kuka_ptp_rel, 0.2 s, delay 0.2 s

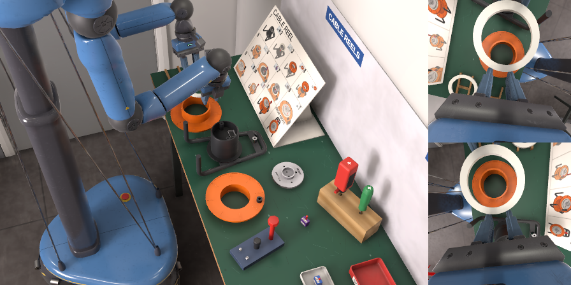R joints -17 0 103 17 -99 104, 410 -45 166, -3 29 -96, 99 12 0, 30. L joints -10 -8 110 16 -97 110, 390 100 165, 4 -28 -96, -99 -12 0, 30. Torso joints 845. Base. Camera 20 -1293 1496, 20 61 -77, 95 -31 0

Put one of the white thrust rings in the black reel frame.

R: PTP_REL {A1 6.96, A2 -0.95, A3 -0.31, A4 -0.09, A5 0.08, A6 -4.20}
L: PTP_REL {A1 -5.57, A2 4.15, A3 -5.86, A4 -0.16, A5 2.23, A6 2.36}
L: GRIP(29.9)
